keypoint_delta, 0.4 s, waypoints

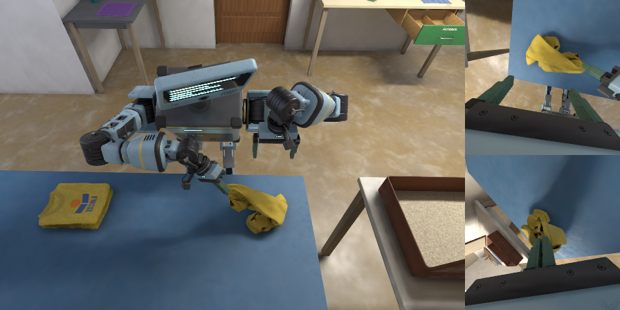R -24 832 548, 57 80 -19, -66 59 47, 3. L 136 672 583, 0 100 0, -100 0 1, 110. Base. Camera 1000, 0 76 65, 100 0 0

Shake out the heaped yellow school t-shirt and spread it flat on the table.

R435442491496497482504493479 L499500500
